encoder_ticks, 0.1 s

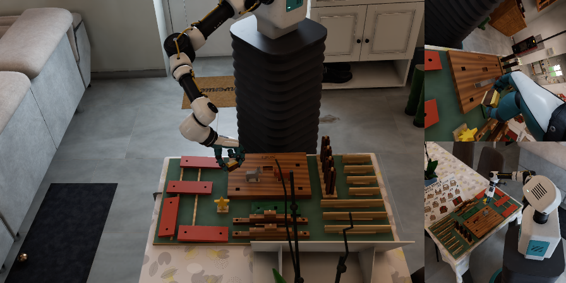R joints -10 73 78 118 -71 -118, 339 -533 159, 33 -1 -94, 4 100 0, 39, tips 15 19 124, 23 73 126, 6 73 126, -10 42 56, -22 42 51. Torso joints 440. Base. Camera 1274 -1145 1254, -65 38 -66, 57 82 -9
1936,2883,2935,3391,1244,701,39,15,19,124,23,73,126,6,73,126,-10,42,56,-22,42,51,440,0,0,2048

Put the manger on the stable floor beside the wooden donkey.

1938,2882,2933,3389,1242,701,25,16,34,122,23,66,124,6,65,123,-10,42,56,-21,41,52,440,37,53,2005
